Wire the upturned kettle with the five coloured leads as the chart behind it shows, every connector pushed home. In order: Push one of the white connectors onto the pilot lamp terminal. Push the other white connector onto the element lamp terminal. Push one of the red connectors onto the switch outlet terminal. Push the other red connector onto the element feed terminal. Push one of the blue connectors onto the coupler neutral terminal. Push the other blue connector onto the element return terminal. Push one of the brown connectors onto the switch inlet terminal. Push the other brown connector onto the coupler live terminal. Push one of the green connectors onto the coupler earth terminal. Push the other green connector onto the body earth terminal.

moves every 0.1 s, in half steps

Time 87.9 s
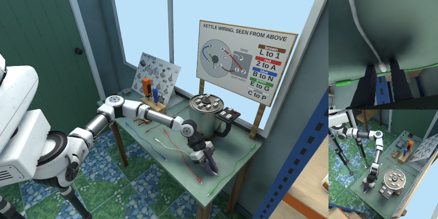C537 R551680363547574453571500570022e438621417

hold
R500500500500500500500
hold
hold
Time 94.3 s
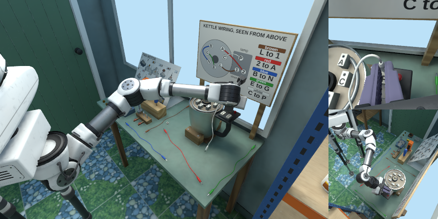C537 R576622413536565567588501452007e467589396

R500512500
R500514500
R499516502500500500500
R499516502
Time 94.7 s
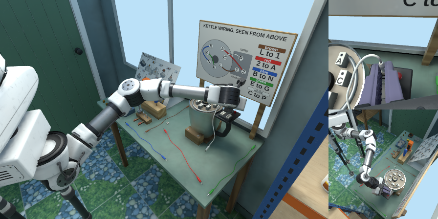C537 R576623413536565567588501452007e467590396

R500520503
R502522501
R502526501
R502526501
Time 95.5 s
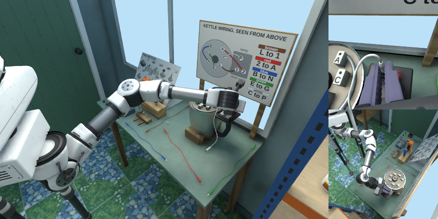C537 R576625413538562569588500452007e467591397

R500548503
R503506502500500500500
hold
hold
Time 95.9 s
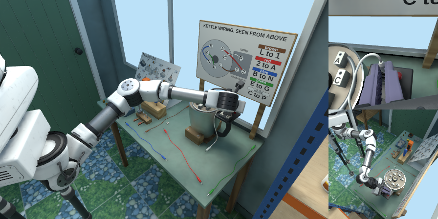C537 R576625413538561570588500452007e467590397

hold
R504506501
hold
hold
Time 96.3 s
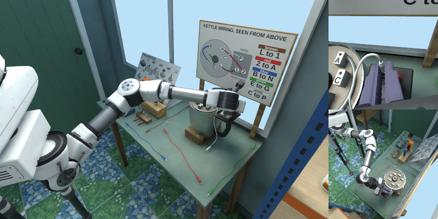C537 R576625413538561569588500452007e467590397

hold
hold
hold
hold
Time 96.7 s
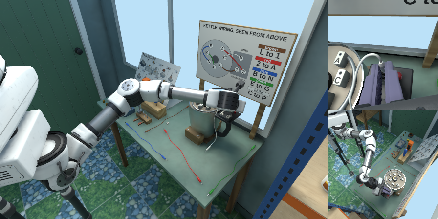C537 R576625413538561569588500452007e467590397

hold
hold
hold
hold
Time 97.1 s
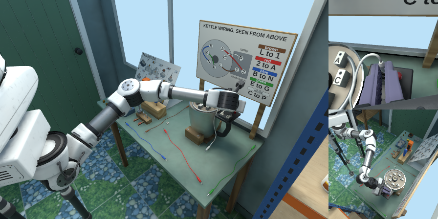C537 R576625413538561569588500452007e467590397

hold
hold
hold
hold
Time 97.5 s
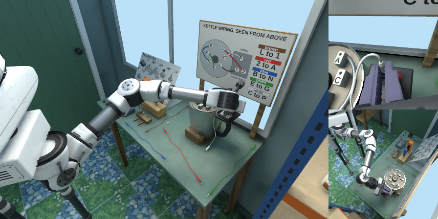C537 R576625413538561569588500452007e467590397

hold
hold
hold
hold
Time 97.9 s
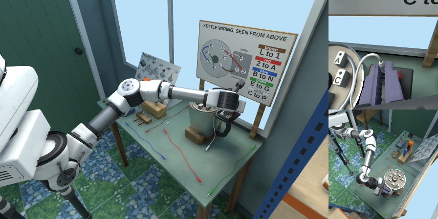C537 R576625413538561569588500452007e467590397

hold
hold
hold
R502502501500500500500
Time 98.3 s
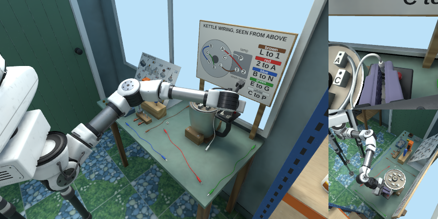C537 R576625413538561569588500452007e467590397

hold
hold
hold
R500500500
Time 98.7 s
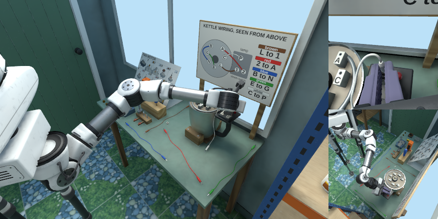C537 R576625413538561569588500452007e467590396

hold
hold
hold
R500500500500500500512
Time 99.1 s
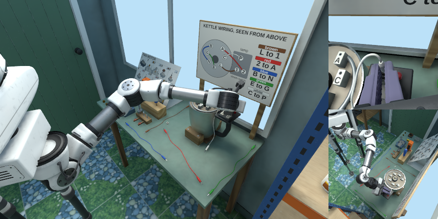C537 R576625413538561569588500452007e467590397

hold
hold
hold
R500500500500500500503
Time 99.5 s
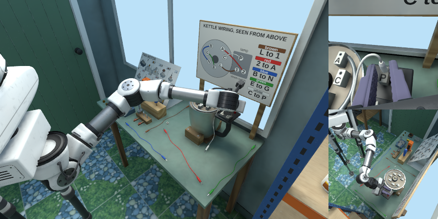C537 R576625413538561569588500452019e467590397

R494496488499502502500
R483490470495502504500
R467482448490506510500
R451476431484508518500e482480504
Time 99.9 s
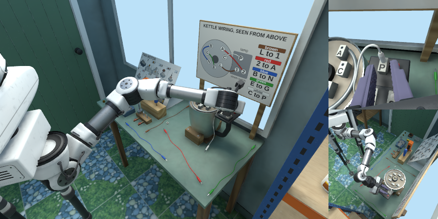C537 R573623408537565566587501450022e465588397

R440482426479510525500e486502512
R435498427477512528500e485512516
R435530440476514529500e486518519
R440558453475514531500e483520520
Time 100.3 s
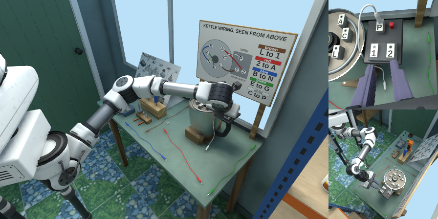C537 R560622393530580553581508442022e462588400

R451586471473512530500e487528520
R462604491474512528500
R474612505478512526500
R483610512481510523500
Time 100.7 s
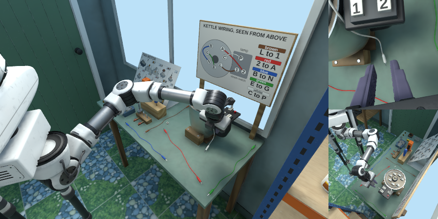C537 R553639390518591538575512435022e459596404

R489598514484508518500
R492582517486506515500
R496566515489506512500
R500552513490506510500
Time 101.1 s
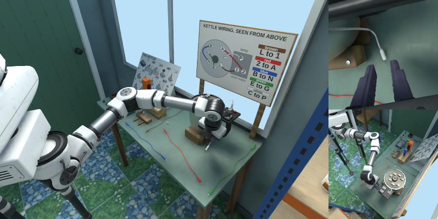C537 R550658393508596527569514429022e460606406

R501534508494504508500
R499514504
hold
hold
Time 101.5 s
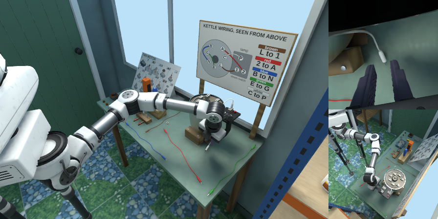C537 R550664394504597523567514427022e461608406

R500502500500498500500
R498520503500488500500
R495538506500480500500
R496552512500480500500
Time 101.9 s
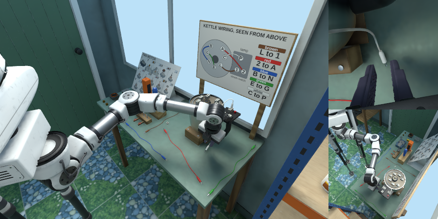C537 R550668395503597523572514432022e461610406

R499552514500486500500
R502546511
R501534508
R501518506
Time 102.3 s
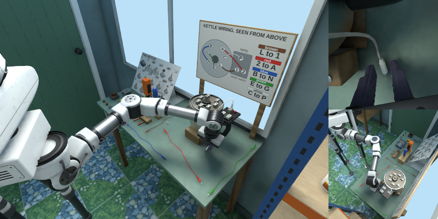C537 R550676397501597523576514437022e462614406

hold
hold
R500500500500500500478
hold
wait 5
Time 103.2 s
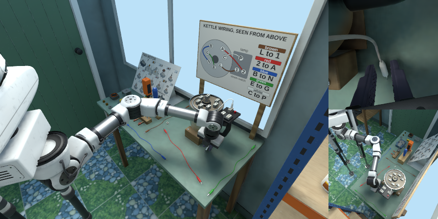C537 R550678398501597523576514437022e461615406

hold
hold
hold
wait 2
R498482493504502495500e491498506
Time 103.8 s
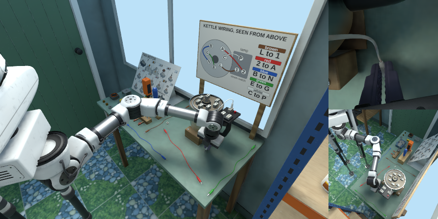C537 R550678398501597524576514437007e461615406

R495460486510506487500
R494434481513510480500
R493418480516510475500
R492404484517512473500
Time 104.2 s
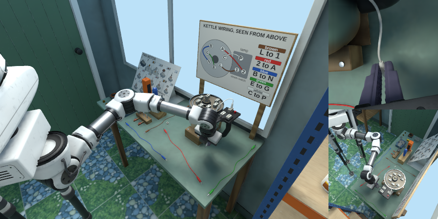C537 R548664394518593532574509433007e456609409

R494396488519512472500
R497392498519514472500
R498390509520512470500e452456511
R503392522520512470500e453464510
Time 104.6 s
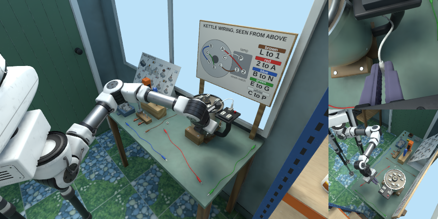C537 R548641394540582542569504427007e446598412

R507394530519512472500e450468510
R512398541520514473500e451472509
R513404552521514471500
R520416564520514470500
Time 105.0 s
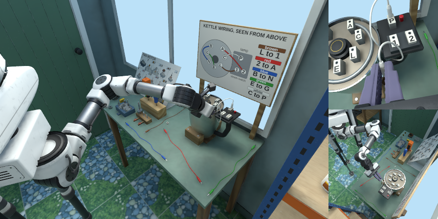C537 R550621403559566547562501421007e436592414

R525428571520512470500
R531448575519512472500
R534470575519512472500
R533498567516512475500
